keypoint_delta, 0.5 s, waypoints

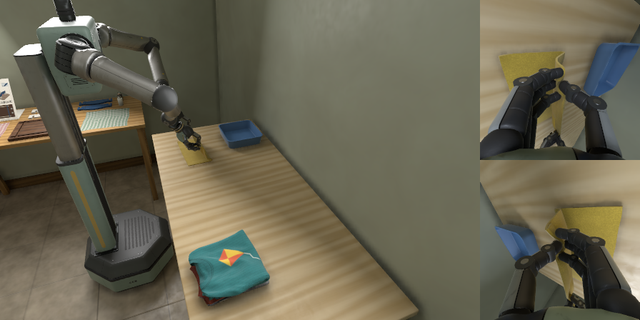R -231 799 1292, 50 83 25, -80 55 -24, 1, tips 0 -5 144, 23 2 144, 0 13 148, -23 3 145. L -315 799 1482, 54 83 14, 77 -55 33, 3, tips 0 7 143, 23 -4 144, 0 -13 148, -23 -4 145. Base. Camera 897, 0 57 82, 100 0 0

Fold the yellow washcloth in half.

R519507507494505497501500499t500509496i500500500m500487495r500499500 L519506508493505496500499499t500491496i500501500m500510496r500502499 B500500500
